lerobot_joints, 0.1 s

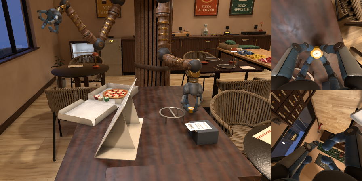R joints 8 27 8 121 20 -95 -95, 788 -317 550, 82 17 -55, -9 98 17, 15, tips 0 0 179, 34 0 132, 0 34 132, -35 0 132. L joints 29 10 32 87 -5 -96 -90, 377 674 39, 0 0 -100, -87 49 0, 40, tips 0 30 178, 30 0 178, 0 -29 178, -30 0 178. Torso joints 578. Base. Camera 1593 1237 624, -72 -61 -33, -65 76 -2
{"right_j1.pos": 7.9, "right_j2.pos": 27.1, "right_j3.pos": 8.2, "right_j4.pos": 121.4, "right_j5.pos": 20.1, "right_j6.pos": -95.5, "right_j7.pos": -95.0, "right_grip.pos": 8, "right_thumb_x.pos": 0.0, "right_thumb_y.pos": -0.3, "right_thumb_z.pos": 178.8, "right_index_x.pos": 34.2, "right_index_y.pos": 0.0, "right_index_z.pos": 131.9, "right_middle_x.pos": 0.2, "right_middle_y.pos": 34.0, "right_middle_z.pos": 132.0, "right_ring_x.pos": -34.6, "right_ring_y.pos": -0.5, "right_ring_z.pos": 132.1, "left_j1.pos": 28.7, "left_j2.pos": 10.0, "left_j3.pos": 31.8, "left_j4.pos": 87.1, "left_j5.pos": -5.2, "left_j6.pos": -95.6, "left_j7.pos": -89.8, "left_grip.pos": 20, "left_thumb_x.pos": 0.0, "left_thumb_y.pos": 30.0, "left_thumb_z.pos": 178.0, "left_index_x.pos": 29.6, "left_index_y.pos": 0.0, "left_index_z.pos": 178.3, "left_middle_x.pos": 0.2, "left_middle_y.pos": -29.4, "left_middle_z.pos": 177.9, "left_ring_x.pos": -29.6, "left_ring_y.pos": 0.1, "left_ring_z.pos": 178.4, "t1.pos": 578.4, "forward.pos": 0.0, "left.pos": 0.0, "turn_left.pos": 0.0}

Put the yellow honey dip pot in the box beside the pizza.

{"right_j1.pos": 7.9, "right_j2.pos": 27.1, "right_j3.pos": 8.2, "right_j4.pos": 121.4, "right_j5.pos": 20.2, "right_j6.pos": -95.5, "right_j7.pos": -95.0, "right_grip.pos": 8, "right_thumb_x.pos": 0.0, "right_thumb_y.pos": -1.2, "right_thumb_z.pos": 179.0, "right_index_x.pos": 34.3, "right_index_y.pos": 0.0, "right_index_z.pos": 131.8, "right_middle_x.pos": 0.2, "right_middle_y.pos": 34.0, "right_middle_z.pos": 132.1, "right_ring_x.pos": -34.3, "right_ring_y.pos": 0.2, "right_ring_z.pos": 132.7, "left_j1.pos": 28.3, "left_j2.pos": 9.8, "left_j3.pos": 31.4, "left_j4.pos": 92.0, "left_j5.pos": -5.1, "left_j6.pos": -100.3, "left_j7.pos": -89.4, "left_grip.pos": 13, "left_thumb_x.pos": 0.0, "left_thumb_y.pos": 23.7, "left_thumb_z.pos": 175.1, "left_index_x.pos": 18.7, "left_index_y.pos": -0.3, "left_index_z.pos": 173.5, "left_middle_x.pos": 0.1, "left_middle_y.pos": -19.7, "left_middle_z.pos": 173.4, "left_ring_x.pos": -18.7, "left_ring_y.pos": 0.1, "left_ring_z.pos": 173.6, "t1.pos": 578.5, "forward.pos": -0.1, "left.pos": 0.0, "turn_left.pos": 0.0}
